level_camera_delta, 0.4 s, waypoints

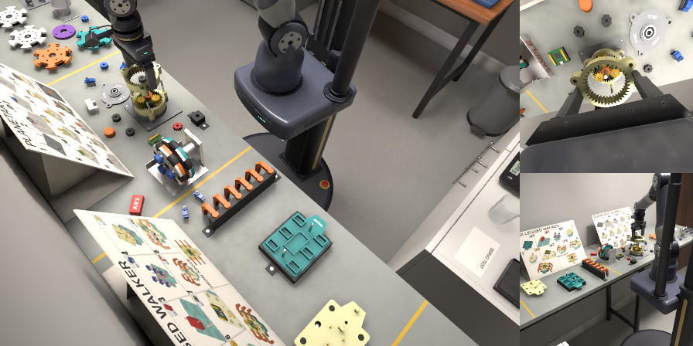R -277 666 723, 0 100 1, -70 -1 72, 89. Base. Camera 1669, 5 84 54, 100 -6 0

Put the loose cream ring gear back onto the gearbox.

R501507500500500500491 B500500500
